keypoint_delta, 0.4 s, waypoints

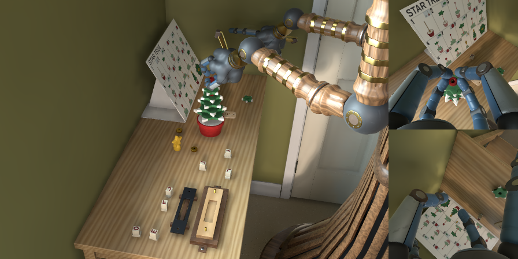R 258 863 1668, -42 78 46, -52 21 -83, 38, tips 0 -28 179, 143 0 160, 0 29 179, -146 0 158. L 60 784 1359, -41 67 62, 33 -53 78, 21, tips 0 18 175, 15 0 173, 5 -22 176, -21 5 176. Base. Camera 1034, 0 60 80, 100 0 0

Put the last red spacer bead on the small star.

R500500500498501496502499504t500501499i503500497m500500500r500500500 L500522500496508489506492512t500500499i499500500m495507496r507496496 B500500500
